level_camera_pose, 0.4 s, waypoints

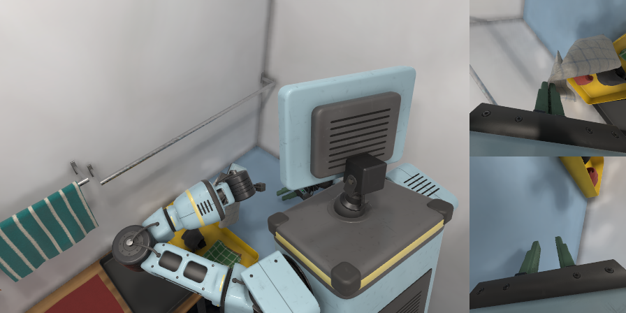R 230 1015 802, -73 67 8, -67 -74 9, 30. L -9 766 671, -18 68 71, -36 62 -69, 2. Base. Camera 1099, 2 70 72, 100 -2 0
R558754450427567508433426509030 L498691418482568571464562431002 B500500500

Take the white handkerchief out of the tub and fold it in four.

L513694435490556582431556454004
